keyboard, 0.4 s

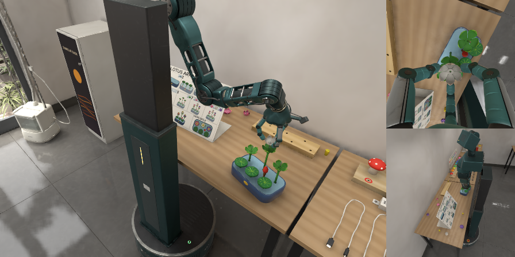R 312 621 753, 0 100 0, -83 0 -55, 47, tips 0 -33 152, 27 16 152, -27 16 152. Base. Camera 845, 1 61 80, 100 -1 0

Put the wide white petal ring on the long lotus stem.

> f18 x14
